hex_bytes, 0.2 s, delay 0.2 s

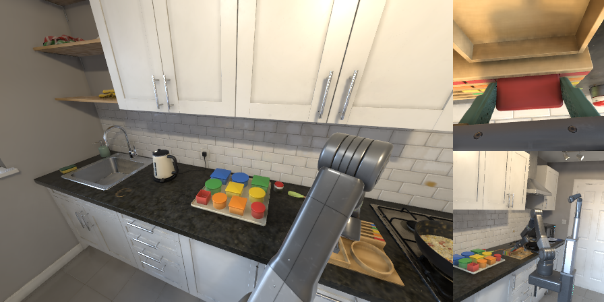R 484 624 537, 25 69 68, -94 1 34, 77. Base. Camera 691, 0 40 92, 100 0 0

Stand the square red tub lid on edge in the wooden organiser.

7FF80580680080080018A800800800
